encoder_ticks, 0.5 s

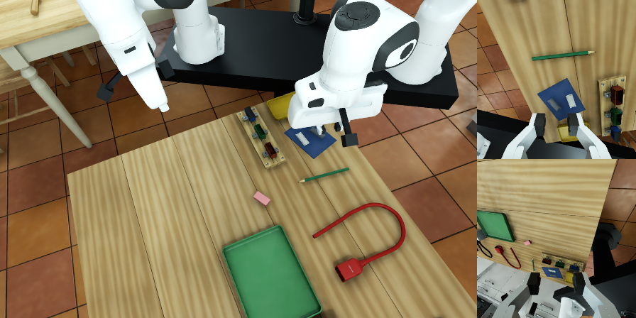R joints -2 -14 9 150 31 34 39, 509 -287 214, 19 28 -94, -80 -51 -32, 40. L joints -24 9 57 142 -22 33 -110, 460 91 120, 7 3 -100, 33 -94 -1, 27. Camera 936 -1 737, -50 -14 -86, -19 98 -6
2029,1886,2147,3757,2403,2437,2489,40,1771,2154,2701,3659,1802,2423,799,27

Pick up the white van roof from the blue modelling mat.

2135,1863,2118,3829,2535,2355,2173,29,2256,2256,2356,3608,1439,2467,1463,27
